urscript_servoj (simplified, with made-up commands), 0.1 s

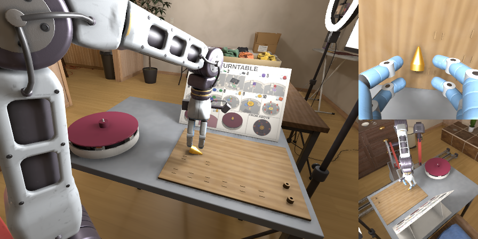R joints 13 0 108 0 71 143, 697 -95 831, 0 0 -100, -91 -41 0, 41, tips 19 -29 147, 18 29 147, -18 28 146, -18 -28 146. Torso joints 62. Base. Camera 246 -306 1168, 75 47 -48, 55 -83 5
servoj([0.2305, 0.0080, 1.8907, -0.0026, 1.2388, 2.4910])
rq_move(172)
set_thumb([0.019, -0.029, 0.147])
set_index([0.018, 0.029, 0.147])
set_middle([-0.018, 0.028, 0.146])
set_ring([-0.018, -0.028, 0.146])
set_torso([0.062])
set_base([0.000, 0.000, 0.0000])

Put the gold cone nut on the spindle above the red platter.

servoj([0.2444, 0.0295, 1.9210, -0.0030, 1.1873, 2.5646])
set_thumb([0.019, -0.028, 0.147])
set_index([0.018, 0.028, 0.147])
set_middle([-0.018, 0.028, 0.147])
set_ring([-0.018, -0.028, 0.147])
set_base([0.000, 0.000, 0.0001])
